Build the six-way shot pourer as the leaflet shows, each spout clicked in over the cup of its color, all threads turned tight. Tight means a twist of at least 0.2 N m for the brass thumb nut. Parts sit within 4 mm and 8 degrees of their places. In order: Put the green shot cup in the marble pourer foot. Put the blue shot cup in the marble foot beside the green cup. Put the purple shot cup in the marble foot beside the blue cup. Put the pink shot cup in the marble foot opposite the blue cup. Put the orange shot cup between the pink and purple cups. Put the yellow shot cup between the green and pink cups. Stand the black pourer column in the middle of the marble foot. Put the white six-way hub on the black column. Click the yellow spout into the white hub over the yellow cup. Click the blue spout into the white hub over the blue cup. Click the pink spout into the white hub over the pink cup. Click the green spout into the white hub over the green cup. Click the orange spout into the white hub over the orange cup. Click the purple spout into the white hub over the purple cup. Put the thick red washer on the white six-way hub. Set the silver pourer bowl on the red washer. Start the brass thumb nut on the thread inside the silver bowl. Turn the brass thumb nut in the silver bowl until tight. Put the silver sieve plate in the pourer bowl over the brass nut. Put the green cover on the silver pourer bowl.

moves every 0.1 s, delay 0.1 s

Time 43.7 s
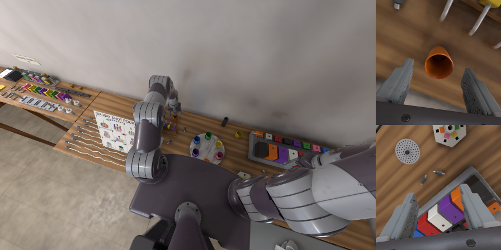C561 R618654267499600500436500577062e578542252 L476717386500600499400500503070e471601347

L500518499
L499509499
hold
hold
L500499499500500500460
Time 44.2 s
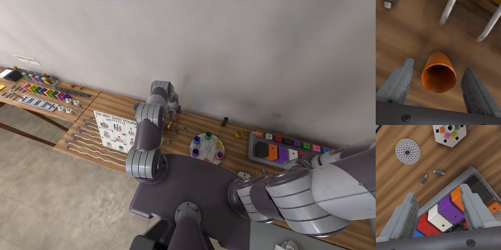C561 R618654267499600500436499577062e578542252 L476724386500600499400500503070e471609348

L500499499500500500460
L500499500500500500460
L500499500500500500490
L500499499500500500490
L499499499501500500490
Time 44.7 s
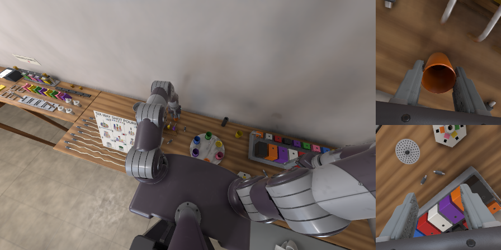C561 R618654267499600500436500577062e578542252 L476724386500600499400500503043e471609348

hold
L499499499500500500500
hold
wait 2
L502481496
L505464490
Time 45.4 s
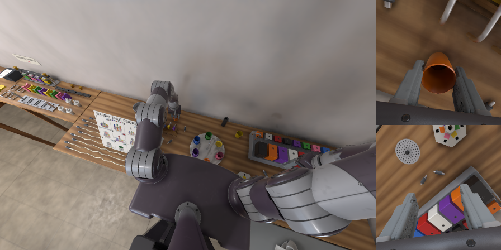C561 R618654267499600500436500577062e578542252 L476724386500600499400500503043e471608348

L512455480
L517457471
L522460464
Re500501500 L524465459e518457481
L527472456
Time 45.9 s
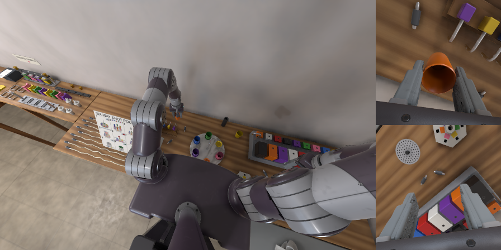C561 R618654267499600500436500577062e578542252 L483704375500600500400500503043e476586341

L528478454
L529484452
L530488450
L530493449
L530496450
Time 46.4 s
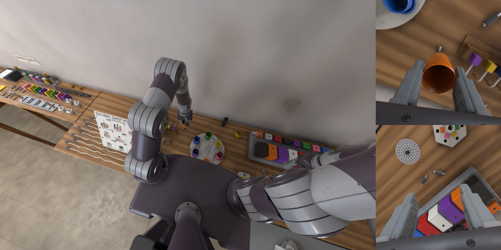C561 R618654267499600500436500577062e578542252 L497694352499600500400499503043e487571329

L530499450
L530501450
L530502450
L531504449
L530505449
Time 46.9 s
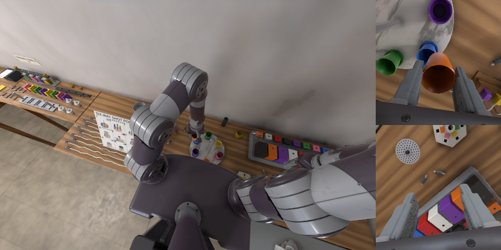C561 R618654267499600500436500577062e577542252 L512694326499600500400499503043e502568315

L530507449
L528509451
L526511455
Re500500501 L521515463e520515471
Re500499500 L514517473e512518478
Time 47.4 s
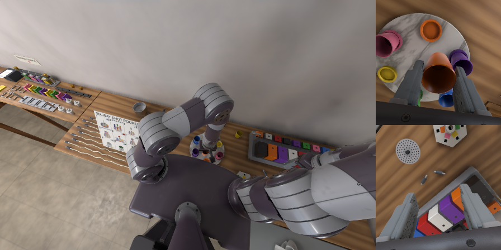C561 R618654267499600500436500577062e577542253 L527698302499600500400499503043e517572298

L507512485e506512489
Le503505496
hold
hold
L499510501
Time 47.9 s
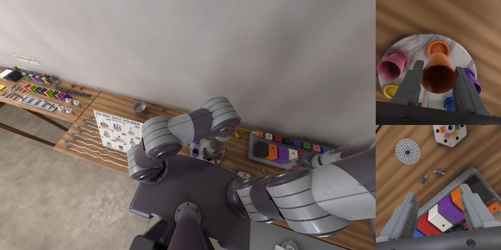C561 R618654267499600500436499577062e577541253 L531702295499600500400499503043e520576292

L499521501
Re500499500 L499524501e504524502
Re501499500 L499521501e501521500
Re501499500 L499518500e500519500
Re501499500 L498517499e501517500
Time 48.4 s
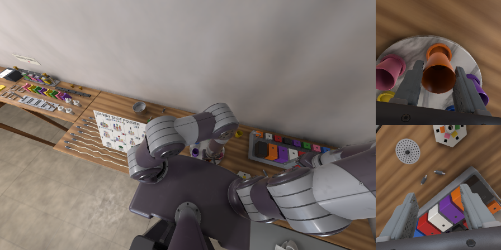C561 R618653267499600500436499577062e577541252 L531711295499600500400499503043e522584293

Re501499500 L498515499e501515500
Re501499500 L499512500500500500519e500513500
L499506500
L499502500
hold
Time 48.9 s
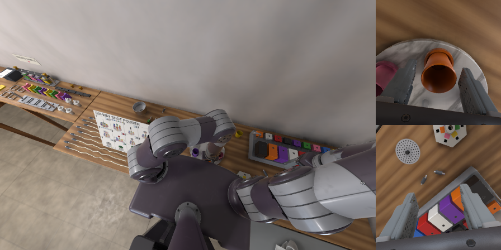C561 R618653267499600500436499577062e578541253 L531718295499600500400499503062e522591293

hold
hold
R489505513500502500509 L499488499
R479510527500505500500e501502507 L497476500e497477500
R473514536500506500500e498505518 L489468506500496499500e491468504
R471515540500506500500e498507522 L478466512500492500500
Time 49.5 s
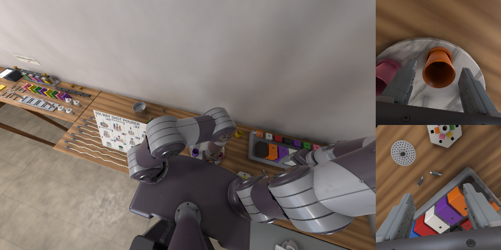C561 R614656273499600500438500579071e577541256 L531714295499600500400499503062e522587293

R469516542501507500500e498508525 L467467518500489500500
R468516542501507500500e497510527 L460470522500486500500e478469525
R471517543501507500500e498506517 L456472523500485500500e477471529
R476519544501507500500e499516532 L456473524500485501500
R483523544501507501500e504520537 L456473524500485501500
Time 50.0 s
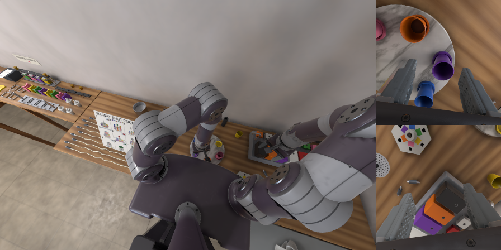C561 R600665294500600499448501586071e576547269 L515698304500600500401500483062e511571303

R489525544501507501500e503512522 L456473523500484501500e460474521
R496528545501507500500e500517516 L455473523500484501500e459474520
R500529545501507500500 L455473522500485501500e456474513
R504530544501507500500 L455473522500485501500e452476503
R506530543501507500500e514530542 L455473522500485500500e452478493
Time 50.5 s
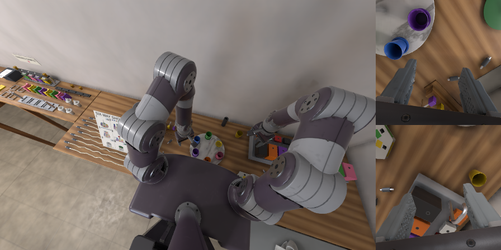C561 R596678317500600499460501591071e578561286 L493684317500600499410499457062e489557313

R508530543501507500500 L454473520500484500500
R508531542501507500500 L452473519500484500500
R507531539502507499500 L450476514500485501500
R507530534502506499500 L448476511500485501500
R505531524501505500500 L446477507500484502500
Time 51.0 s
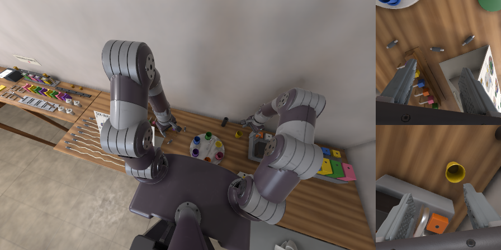C561 R600696338500600499471501596071e583580303 L470671328502600499425501434062e466547307

R503528515501505500500 L446478505500484502500
R504524509 L447480503500485502500
R504510504 L449480501500485502500
L449481496499485501500
L449483492499486501500
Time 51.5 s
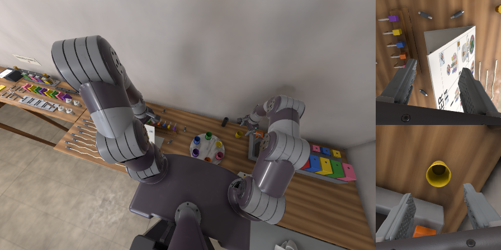C561 R602707346500600499478501597071e584593309 L443660331502600500446501416062e453542298

L454487492500488501500
L463490493500490502500
L478494496
L493497498499498501500
hold
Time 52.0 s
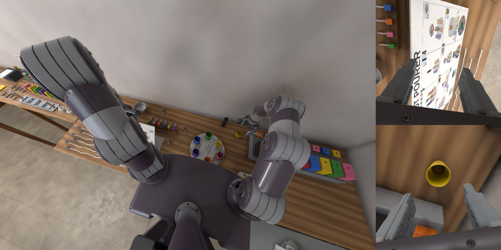C561 R603707346500600500478500597071e585593309 L424655329501600500463500407062e447541295

L500499499
R499501498
R494513498
R490527498
R492533499
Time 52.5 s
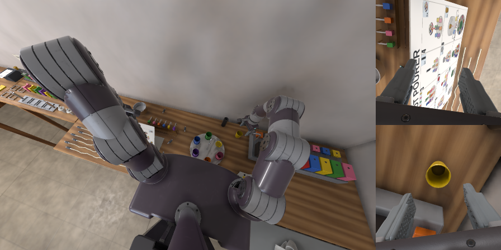C561 R602709346500600500478500597071e584595310 L423654329501600499463500407062e446541295

R495532499
R498526499
R500519499
R501510499
hold
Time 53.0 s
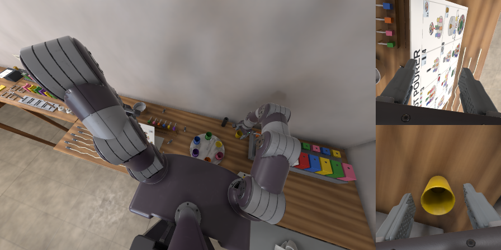C561 R599724346500600499477501597071e584608312 L423654329501600499463500407062e446541294

hold
R500499499501500500460
R500499499500500500460
R500499499500500500460
R500499499500500500490
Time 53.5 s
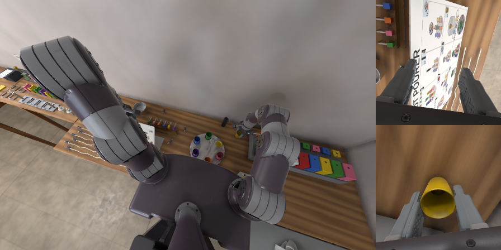C561 R599725346500600500478500597044e584608312 L423654329501600499463500407062e446541295

R500499499500500500490
R500499499500500500490
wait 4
R492483496
R481469491500501500500
R468465485500505500500
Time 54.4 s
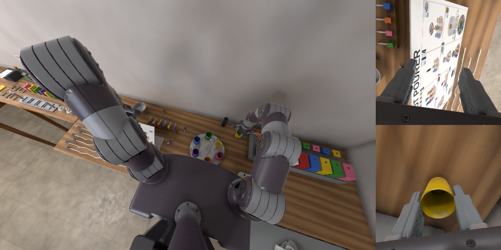C561 R597721345500600500478500597044e583606311 L423654329501600499463499407062e446541294

R458469479500508500500
R452474477500510500500
R450480476499510501500
R450484476499510501500
R452486477499509501500
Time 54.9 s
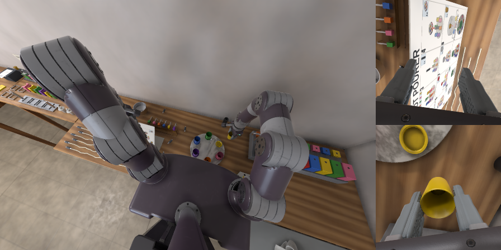C561 R575707335501600500493500600044e570586309 L423654329501600499463500407062e446541295

R458489480499508501500
R467491483500507501500
R481495489
R493497495
hold
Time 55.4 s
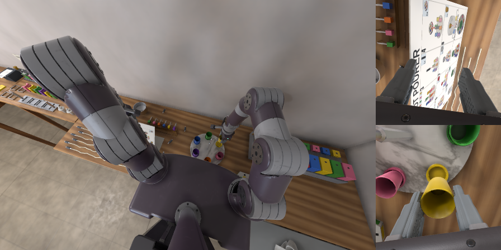C561 R558703328500600500503500600044e557579307 L424655329501600499463500407062e447541295

hold
R501511499
R501523498
R501526498
R501522499
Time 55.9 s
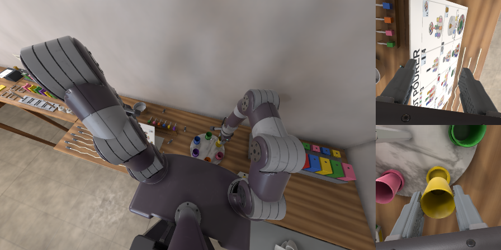C561 R558709328500600500503500600044e557583309 L423654329501600499463500407062e446541295

R501519499
R501517498
R501515498
R501512499500500500519
R500507500
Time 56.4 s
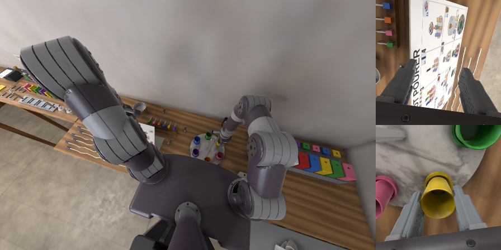C561 R559719327500600500503500600044e558593312 L423654329501600499463500407062e446541295

R500502499
R500499499501500500500
hold
hold
R501499499
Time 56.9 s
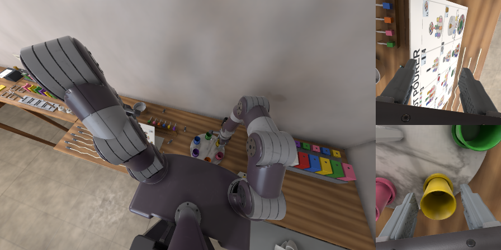C561 R558720328500600500503500600063e557594312 L423654329501600499463500407062e446541295

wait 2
R500488499
R500476499500498500500
R501473503500488501500
R502478508500476503497
R503487514499467505500
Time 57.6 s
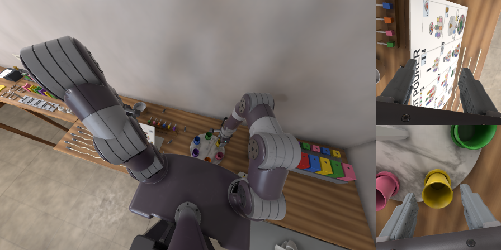C561 R559713328500600500497500600063e558588310 L423655329501600499463500407062e446541295

R504495518498463505500
R505499520497460505500
R505499520497459504500
R505499519497460504500
R506499518497460503500
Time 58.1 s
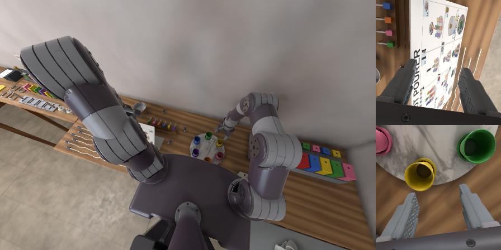C561 R560710338493600494436500576060e561589311 L423654329501600499463500407062e446541295

R506499519496460502500
R506499519496461502500
R507499519495461501500
R507499519495460500500
R508499519496460500500
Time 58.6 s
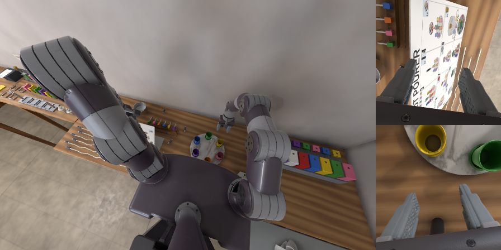C561 R564710348497598481401500514060e561598316 L423654329501600499463500407062e446541295

R508499518496463499500
R505499511497477499500
hold
hold
R501499499501500500500
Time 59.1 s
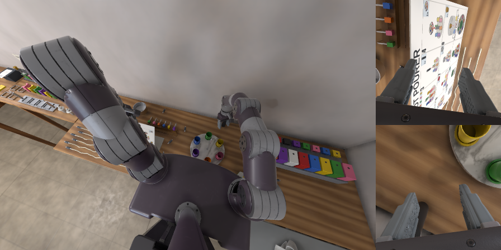C561 R567709356508597476406499465060e558606319 L423655329501600499463500407062e446541294

hold
hold
B499500500
B491496500
R500499498 B478490500
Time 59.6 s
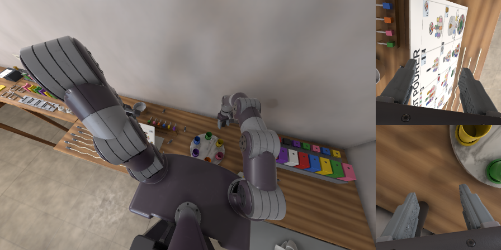C561 R567709356508597476406500465060e558606319 L423655329501600499463500407062e446541294

B466486500
B462485500
B468487500
B483492500
hold
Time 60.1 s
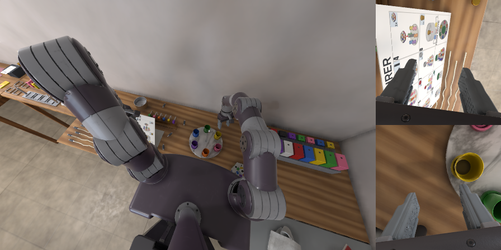C561 R567708357508597477406500465060e558605322 L423654329501600500463500407062e446541297

hold
hold
hold
hold
hold
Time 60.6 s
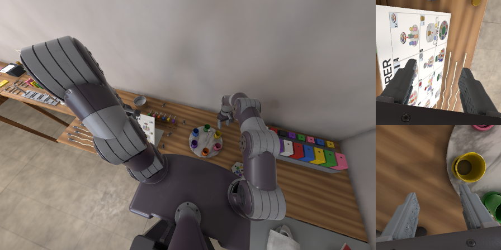C561 R567710355508597476406499465060e558605317 L423655328501600499463499407062e446541292

hold
hold
hold
hold
R502487499499484499500
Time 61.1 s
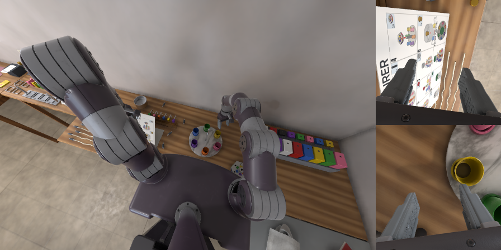C561 R567710356508597476406500465060e558606319 L423655329501600499463499407062e446541294

R504476501497469498500
R505472506496462497500
R505475511496462496500
R507478518497461496500
R508483522498462495500
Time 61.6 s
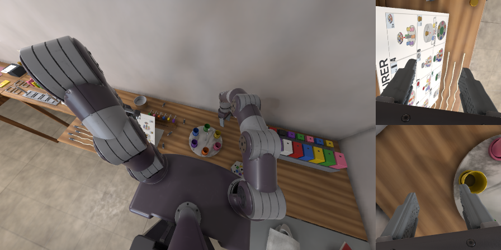C561 R568700359523595480435500424060e554599319 L423654329501600499463500407062e446541295

R509488525499462495500
R509492527499462495500
R509495529500462495500
R508498530501462495500
R507500530502462495500
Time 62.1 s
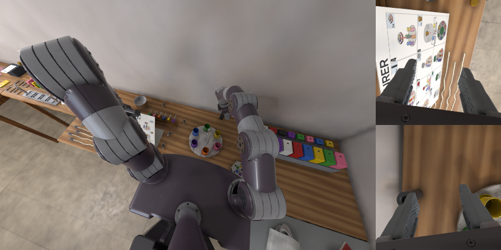C561 R573694373539592499499499400060e551598319 L423654329501600499463500407062e446541295

R507501530502461495500
R506503530503462495500
R505505526504465496500
R503503516503477498500
hold
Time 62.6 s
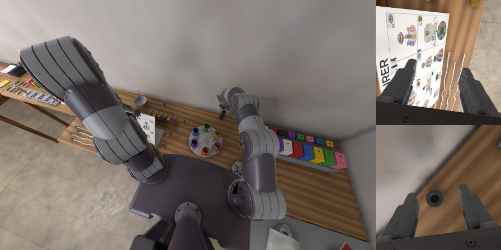C561 R576695388537588528562499422060e553599319 L423655329501600499463500407062e446541294

hold
R500500498
hold
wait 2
R501500498
hold
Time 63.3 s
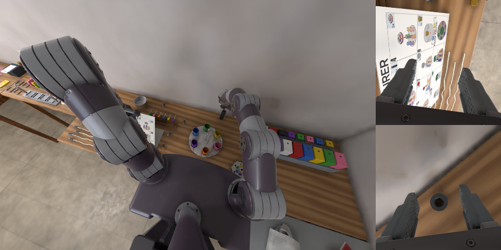C561 R576696390535588532568500427060e554599319 L423655329501600499463500407062e446541294

hold
hold
R497514499
R494529499
R495534499
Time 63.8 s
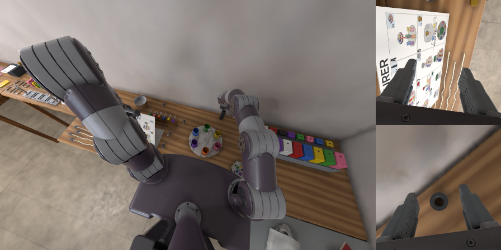C561 R575700390535588532568500427060e554601319 L423654329501600499463500407062e446541295

R498531500
R499526499
R500519499
R501509499
R501503498
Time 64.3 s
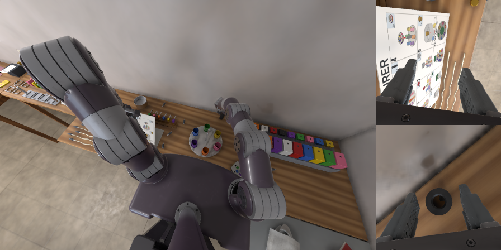C561 R574714390535588532568500427060e553615320 L423654329501600499463500407062e446541294

hold
R500499498500500500460
R500499499500500500460
R501499499500500500460
R501499499500500500490
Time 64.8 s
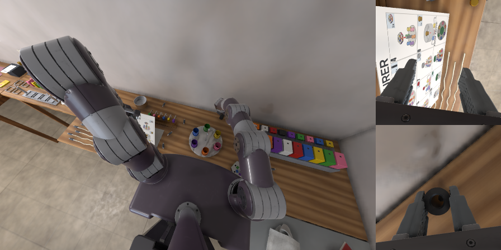C561 R574714390535588532568500427033e553616320 L423655329501600499463500407062e446541294

R501499499500500500490
R500499499500500500490
hold
hold
R501499498
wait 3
R498480495
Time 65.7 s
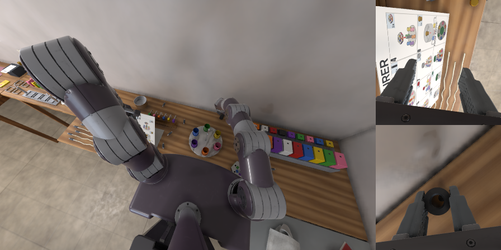C561 R574714390535588532568500427033e553616320 L423655329501600499463500407062e446541294

R494462490500501500500
R488452481500505500500
R482454470500509500500e485446490 Le500501501
R478456464500511500500
R475460461499511500500
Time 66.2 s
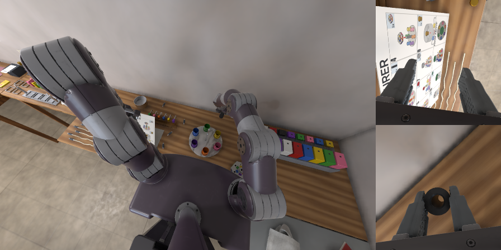C561 R567696381538588530562500421033e549597317 L423655329501600499463499407062e446541294

R474463460499511500500
R474463460499512500500
R474463459499512500500
R473462458499511500500
R473462458499511501500
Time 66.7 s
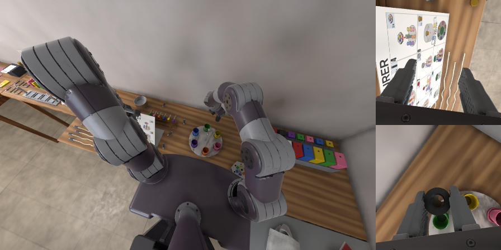C561 R554676361543588522545500411033e540575306 L424655329501600499463499407062e446541294

R474464459499512501500
R474465460499512500500
R475468461499511500500
R478475466499509500500
R482483472500507500500
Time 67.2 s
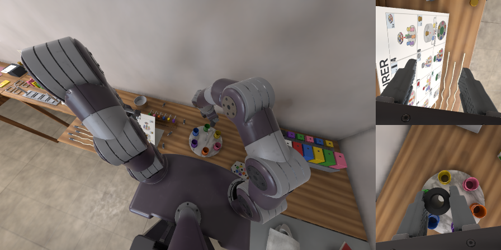C561 R540659342546588514528500404033e533559291 L424655329501600499463499407062e447541295

R490491483500504500500
R497496492
hold
hold
hold
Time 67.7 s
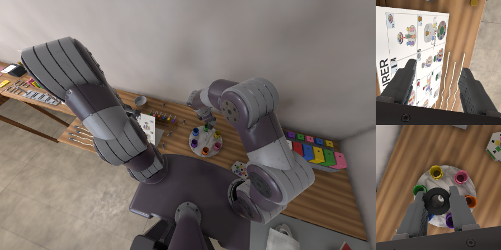C561 R536656336547588511523500403033e531556286 L424655329501600499463500407062e447541295

hold
R500504500
R500509501
R500513501
R501514500
R501514499
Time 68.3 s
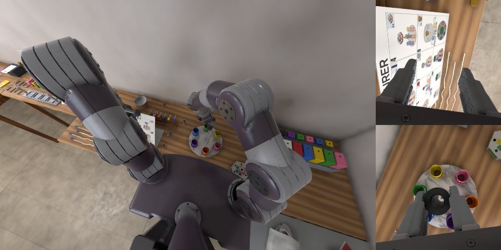C561 R536659337547588511523500403033e530558288 L424655329501600499463500407062e447541295

R501513498
R500509498
hold
hold
hold
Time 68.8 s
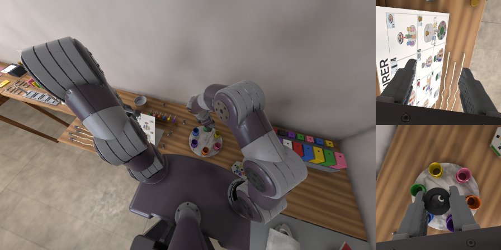C561 R536665337547588511523500403033e529561291 L424655329501600499463500407062e447541295

hold
R501510499
R502522499
R501526499
R501523500
R500522499
